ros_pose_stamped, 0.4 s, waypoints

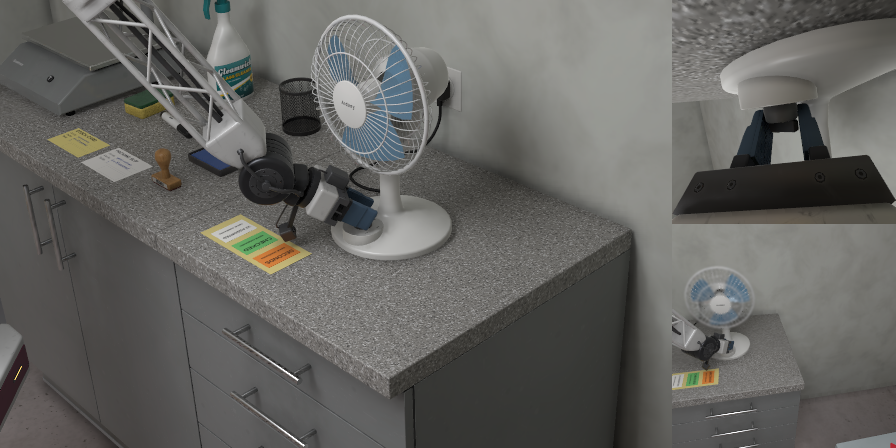R 808 184 61, 83 15 -54, -18 98 0, 31. Camera 906 -1466 987, -8 86 -50, 100 6 -5
pose: {position: {x: 0.8080, y: 0.1835, z: 0.0615}, orientation: {x: -0.081, y: 0.874, z: 0.042, w: 0.478}}
gripper: {position: 0.0309}

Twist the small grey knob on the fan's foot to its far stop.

pose: {position: {x: 0.8073, y: 0.1847, z: 0.0625}, orientation: {x: 0.042, y: 0.877, z: -0.023, w: 0.479}}
gripper: {position: 0.0001}
